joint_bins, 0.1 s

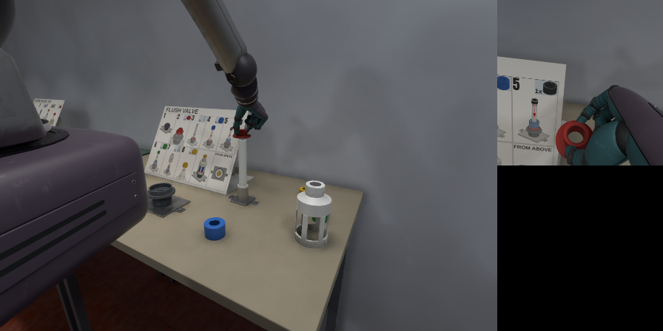R joints -7 49 -20 93 114 20 -69, 695 -15 1065, 24 43 -87, 88 -48 0, 19, tips 15 24 124, 15 70 125, 6 45 63, -10 42 56, -22 42 51. Torso joints 852. Base. Camera -38 -246 1204, 91 26 -32, 28 -96 0

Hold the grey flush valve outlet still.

120 126 126 137 137 134 113 10 128 128 128 128 128 128 128 128 128 128 128 128 128 128 128 128 128 128 128
